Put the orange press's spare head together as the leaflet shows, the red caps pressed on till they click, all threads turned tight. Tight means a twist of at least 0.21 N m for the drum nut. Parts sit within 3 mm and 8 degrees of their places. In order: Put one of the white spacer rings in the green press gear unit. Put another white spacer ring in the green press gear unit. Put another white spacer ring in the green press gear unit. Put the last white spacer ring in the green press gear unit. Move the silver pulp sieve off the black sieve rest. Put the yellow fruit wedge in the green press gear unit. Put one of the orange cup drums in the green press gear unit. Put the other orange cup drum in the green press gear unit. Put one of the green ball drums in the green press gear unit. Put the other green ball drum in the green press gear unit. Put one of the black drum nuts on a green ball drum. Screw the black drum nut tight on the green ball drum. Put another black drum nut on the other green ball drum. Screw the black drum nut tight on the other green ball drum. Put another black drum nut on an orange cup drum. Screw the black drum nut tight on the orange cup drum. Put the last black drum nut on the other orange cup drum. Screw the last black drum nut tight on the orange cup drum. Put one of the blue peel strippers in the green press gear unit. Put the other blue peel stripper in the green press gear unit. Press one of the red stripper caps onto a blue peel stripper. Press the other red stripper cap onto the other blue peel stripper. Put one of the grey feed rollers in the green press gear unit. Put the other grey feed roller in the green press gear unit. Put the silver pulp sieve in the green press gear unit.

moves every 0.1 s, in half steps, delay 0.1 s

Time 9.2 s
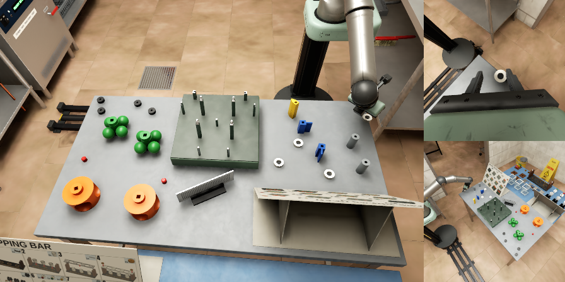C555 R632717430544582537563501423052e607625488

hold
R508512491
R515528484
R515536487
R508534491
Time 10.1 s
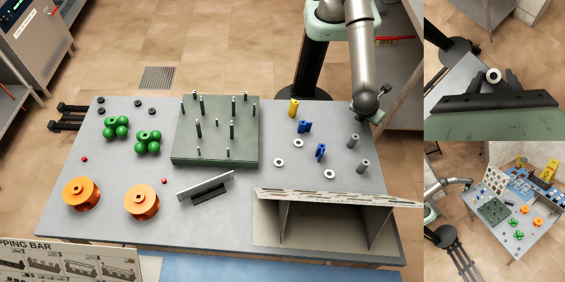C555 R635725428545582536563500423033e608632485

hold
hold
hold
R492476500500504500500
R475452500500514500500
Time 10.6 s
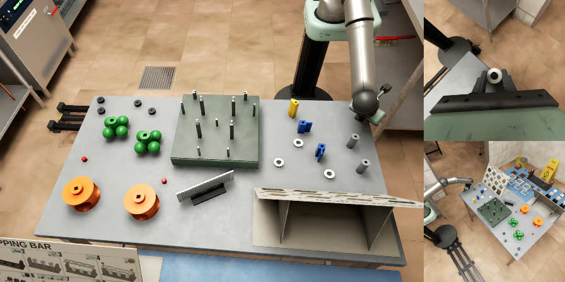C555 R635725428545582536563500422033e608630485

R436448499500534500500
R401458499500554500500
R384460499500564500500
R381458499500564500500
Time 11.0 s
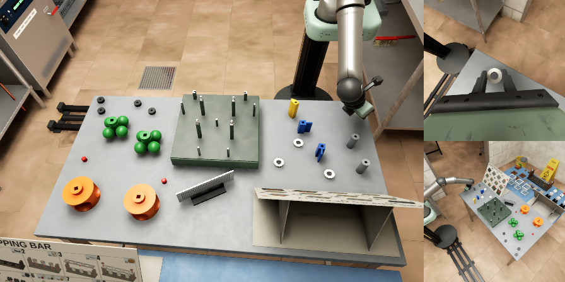C555 R622715427552582524542500409033e600622491

R380460497500564500500e440462553
R378460496500564500500
R378460499499564499500
R377460498499564499500
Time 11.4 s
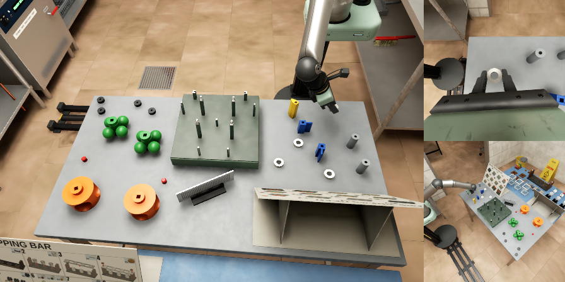C555 R592705427557582493488500401033e586611506

R376460499500564500500
R377458498500564500500
R377458498500562500500
R373460499500562500500
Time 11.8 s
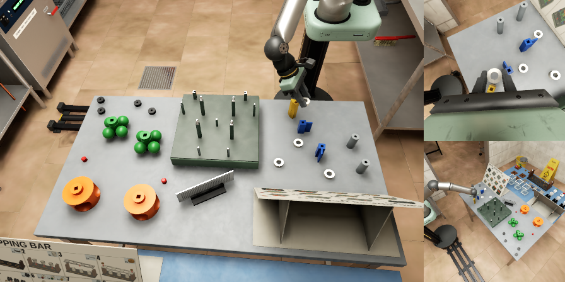C555 R568697427549582469447500415033e581607513

R371460500499564501500
R373460502499564501500
R370460502501564501500
R370460502501564501500
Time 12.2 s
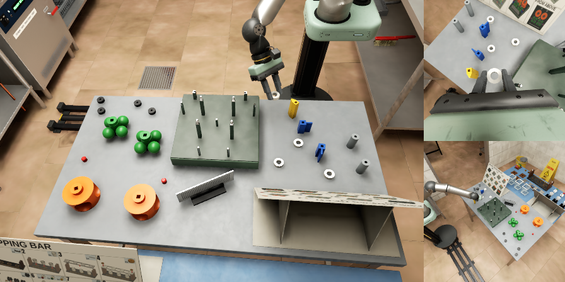C555 R535687428526582448411500455033e578605518

R371464503499564501500
R378470505499562501500
R408494503500546500500
R443514501501528501500
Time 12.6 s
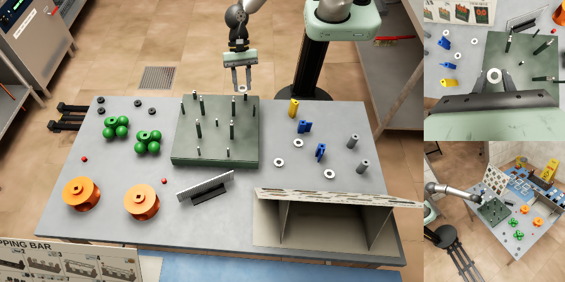C555 R508680429500582442400500501033e576608517

R472516500500514503500
R492508500
hold
hold
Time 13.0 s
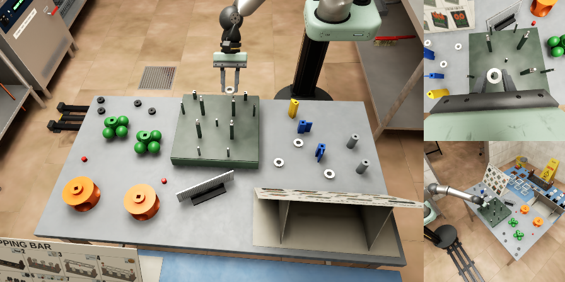C555 R502682429494582443400499510033e575610516

hold
hold
hold
R511504489
R520506480
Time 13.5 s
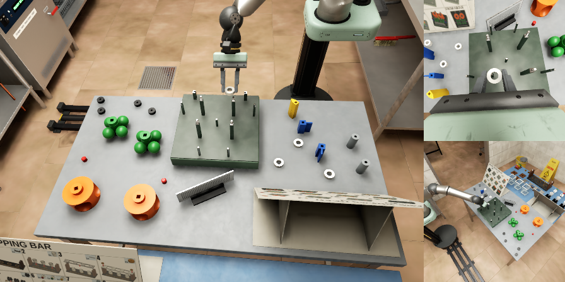C555 R503683428494582443400499510033e575610516

R517506483
R507502493500502500500
hold
hold
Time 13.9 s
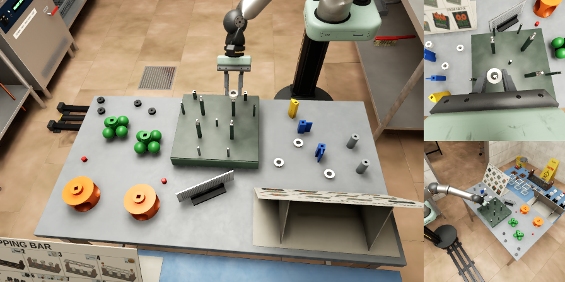C555 R506683426494582443401499510033e577610514

hold
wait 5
R500510500
R500522500
R500528500
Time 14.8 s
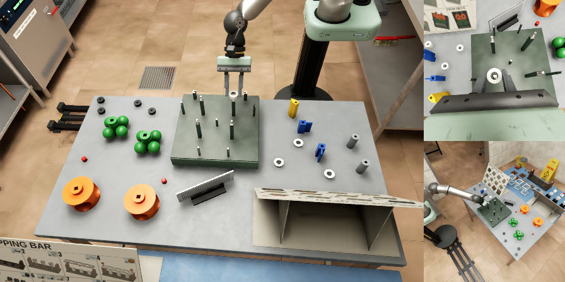C555 R506686426494582443401499510033e576610514

R500526500
R500524500
R500526500
R500540500
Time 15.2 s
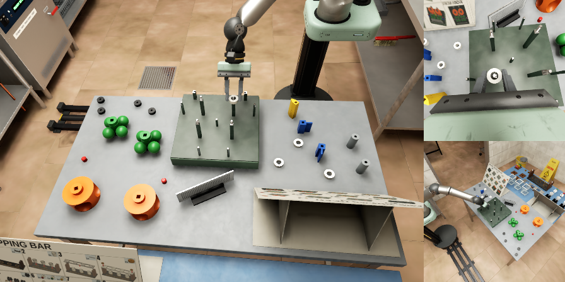C555 R506691426494582443401500510033e575612514

R499556501
R500566500
R500566500
R500554500
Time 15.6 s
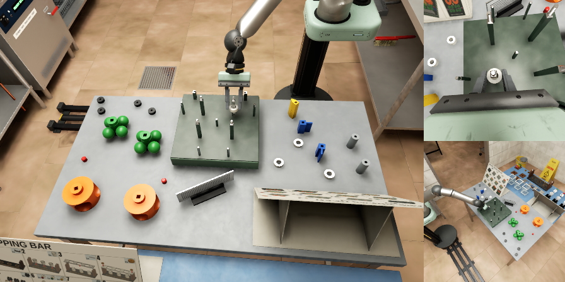C555 R506705426494582443401500510033e572618512

R500538500
R501520501
hold
R500500500
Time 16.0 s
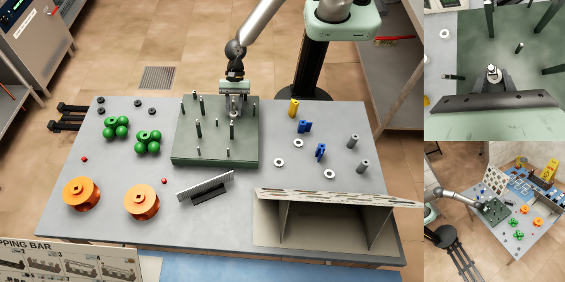C555 R506710426494582443401500510033e571620512

hold
R500500500500500500519
hold
hold
hold
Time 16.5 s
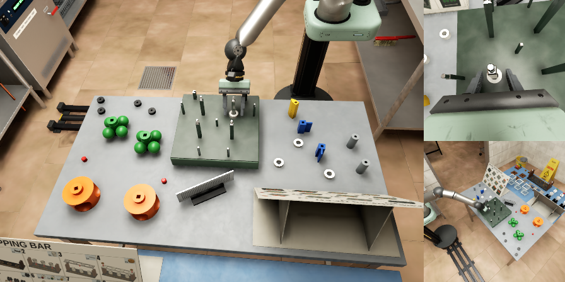C555 R506710426494582443401500510052e571620512

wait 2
R500474500
R500442500
R500410500
R503396497
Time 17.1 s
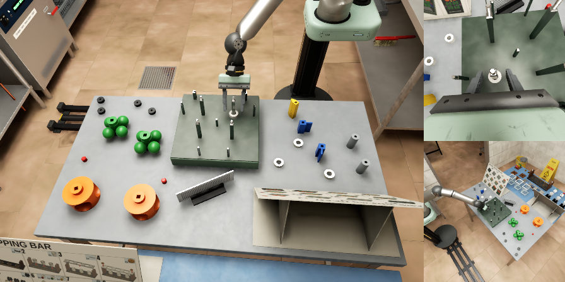C555 R506702426494582443401500510052e572617512

R517398488501498499500
R538416473503496500500
R564462451503494500500
R587506437503492500500
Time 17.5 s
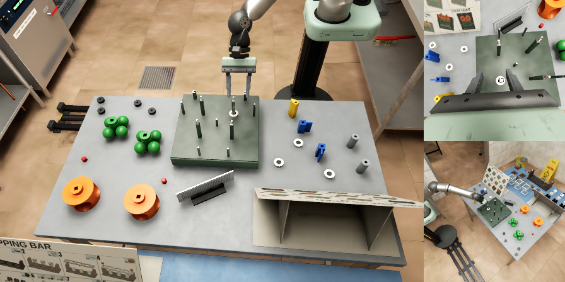C555 R514681420495582443400500508052e581609512

R594532429503490500500
R594538429503490500500
R591540432503492500500
R592542434503492500500
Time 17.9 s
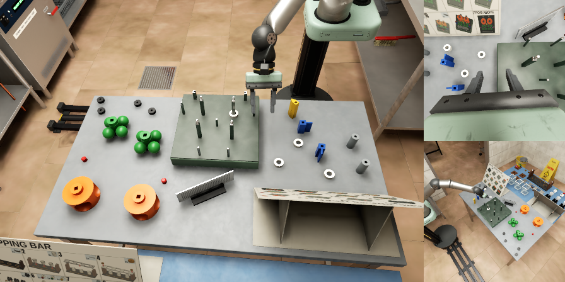C555 R534689404499584445400500501052e589612503

R594540432503492500500
R594542432503490500500
R592542431503490500500
R591540432503492500500
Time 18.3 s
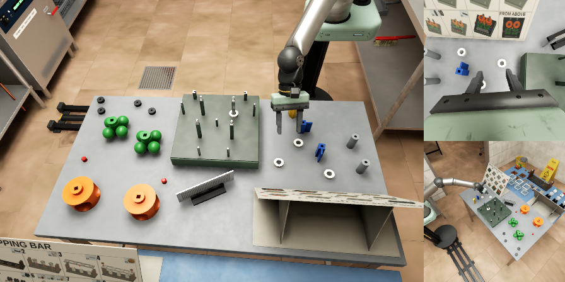C555 R555698389503585448400500494052e598620493

R592542434503492500500
R591546435503492500500
R584554437503492500500
R578558442500492500500
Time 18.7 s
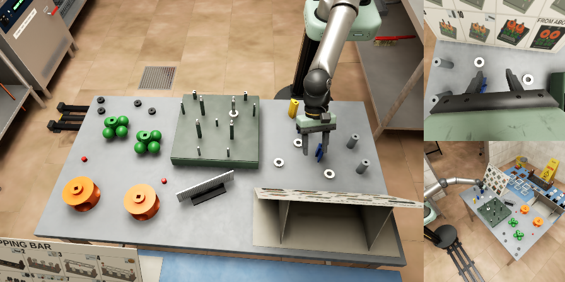C555 R575709374506587450401500487052e606635484

R560552455500494500500
R542538468500496500500
R521524484
R508510494
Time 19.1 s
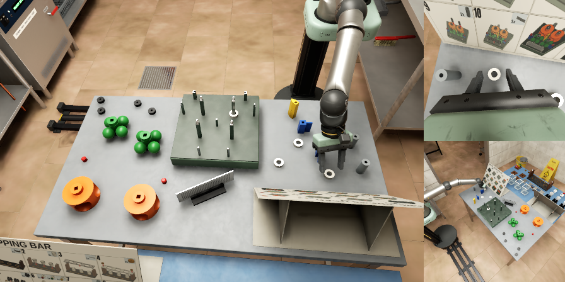C555 R585718367508587451401500484052e609648480

hold
hold
hold
hold
R499512499
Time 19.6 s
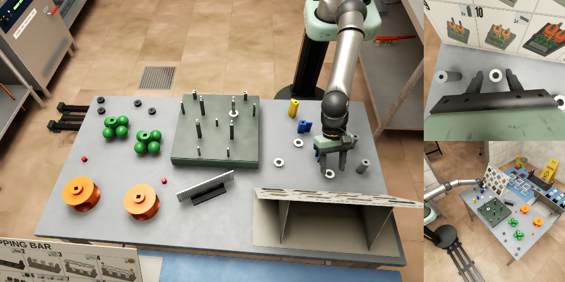C555 R585718367508587451401500484052e609649480

R499522499
R499528499
R500524497
R499518499
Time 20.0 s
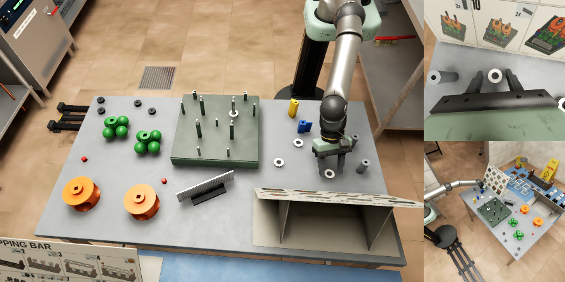C555 R585723367508587451401500484052e608652479

R500510500500500500471
R500502500
hold
hold
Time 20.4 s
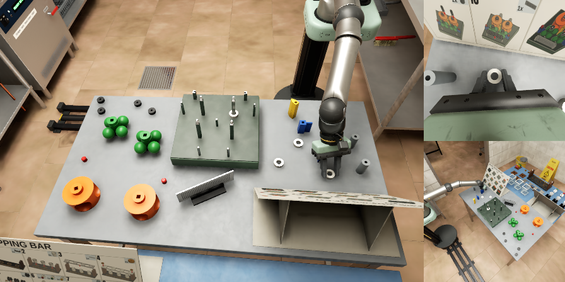C555 R584725366508587450401500484033e608654479

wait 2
R499474504500498500500
R499446513500496500500
R495418531500492500500
R492406548501486499500
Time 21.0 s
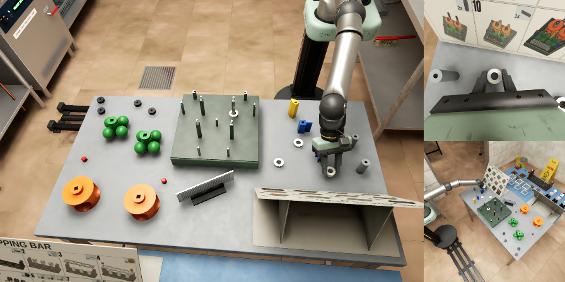C555 R584719368509586450402500483033e608648480

R491398558501482499500
R490400565500480500500
R490402565500480500500
R490404562503482500500
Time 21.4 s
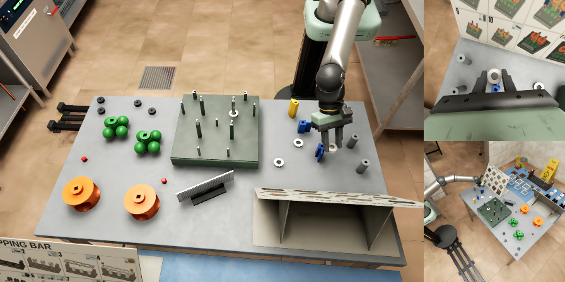C555 R582695382516586451405500469033e606618492

R492422551503484500500
R495444537501488499500
R496470521
R499490507500498500500
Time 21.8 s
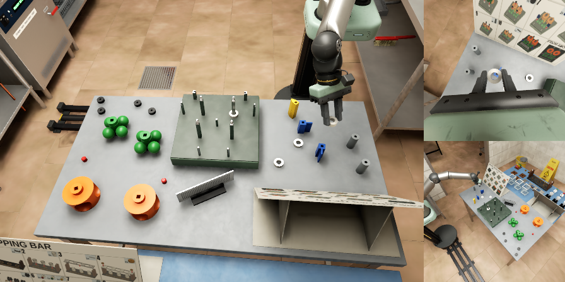C555 R581680391520586454408500460033e606609498

hold
hold
hold
B500494500
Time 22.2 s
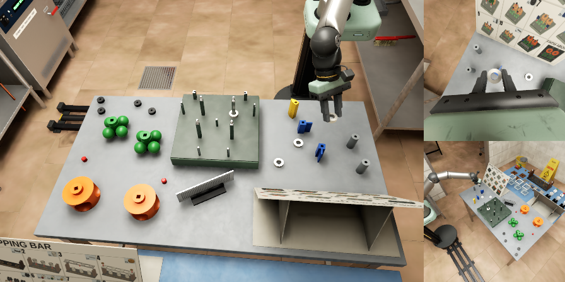C555 R581679392521586454409500459033e605608499

B500484500
B500472500
B500461500
B500452500
